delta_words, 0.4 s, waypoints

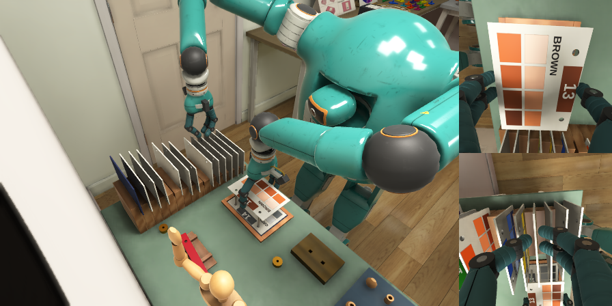R -94 556 697, 1 100 0, 79 -1 61, 8, tips 0 -13 145, 12 12 147, -12 12 147. L 77 630 509, 0 100 0, -78 0 -62, 101, tips 0 61 146, 12 -57 146, -12 -57 146. Base. Camera 1472, -1 68 73, 100 1 0

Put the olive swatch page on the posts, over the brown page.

R down 9 tipaway 0 close 1t500500500i500500500m500500500 L down 3 tipaway 0 close 15t500494501i500505501m500505501
